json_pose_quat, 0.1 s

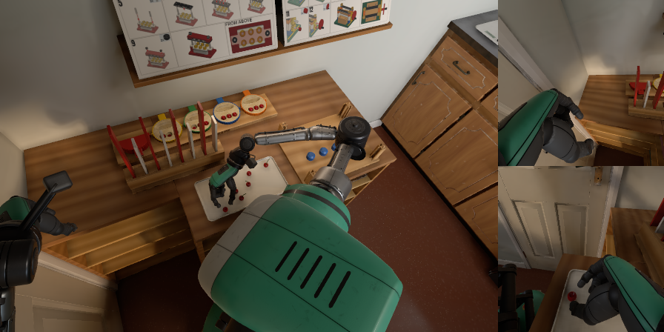R 335 -192 36, -41 39 -82, 69 72 0, 14, tips 15 27 124, 15 67 125, 6 43 74, -10 40 66, -21 39 59. L 498 127 402, 0 -29 -96, -100 0 0, 23, tips 14 -20 124, 15 -73 125, 6 -43 74, -10 -40 66, -22 -39 59. Base. Camera 151 129 923, 18 -48 -86, -87 -49 9
{"right": {"position": [0.335, -0.192, 0.036], "rotation": [0.278, -0.356, -0.885, -0.111], "gripper": 0.014, "thumb": [0.015, 0.027, 0.124], "index": [0.015, 0.067, 0.125], "middle": [0.006, 0.043, 0.074], "ring": [-0.010, 0.040, 0.066], "little": [-0.021, 0.039, 0.059]}, "left": {"position": [0.498, 0.127, 0.402], "rotation": [0.103, 0.700, -0.699, 0.104], "gripper": 0.023, "thumb": [0.014, -0.020, 0.124], "index": [0.015, -0.073, 0.125], "middle": [0.006, -0.043, 0.074], "ring": [-0.010, -0.040, 0.066], "little": [-0.022, -0.039, 0.059]}, "base": [0.000, 0.000, 0.000]}

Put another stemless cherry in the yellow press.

{"right": {"position": [0.328, -0.186, 0.024], "rotation": [0.277, -0.357, -0.885, -0.111], "gripper": 0.013, "thumb": [0.015, 0.028, 0.125], "index": [0.015, 0.066, 0.125], "ring": [-0.010, 0.040, 0.065]}, "left": {"position": [0.499, 0.127, 0.402], "thumb": [0.015, -0.020, 0.124], "ring": [-0.010, -0.040, 0.065], "little": [-0.021, -0.039, 0.059]}}
